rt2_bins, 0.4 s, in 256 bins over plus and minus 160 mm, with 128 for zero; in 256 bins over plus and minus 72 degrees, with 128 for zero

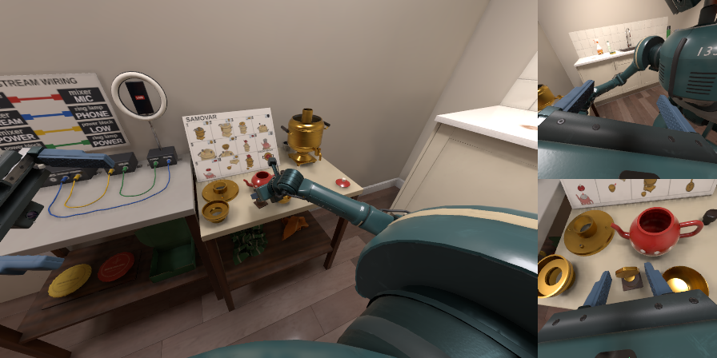R 558 -310 61, 73 4 -68, 5 -100 0, 58. L 345 55 364, -50 -86 -7, -79 48 -38, 110. Base. Camera 103 -48 504, 68 -44 -58, -55 -84 0

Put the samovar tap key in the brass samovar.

0 130 128 126 128 128 128 120 128 128 128 128 128 128 0 128 128 128
